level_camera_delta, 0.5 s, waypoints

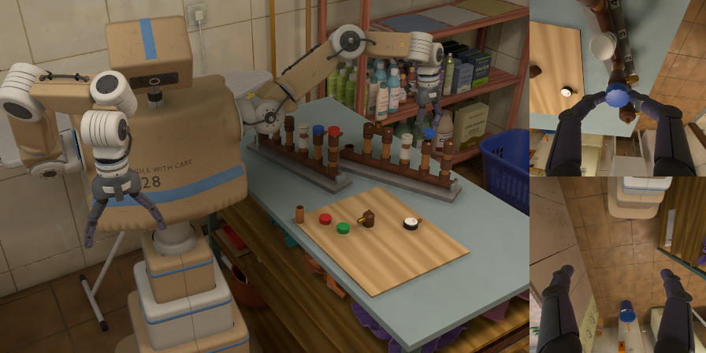R -305 710 932, 0 100 0, 94 0 35, 126, tips 0 -74 146, 0 74 147. L 463 832 1544, 9 99 -13, 76 2 65, 27, tips 0 22 144, 0 -22 145. Base. Camera 1826, -2 53 85, 100 4 0

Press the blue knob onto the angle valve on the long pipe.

R498500500500500500500 L499528499502500500485t500459475i500556456 B500500500
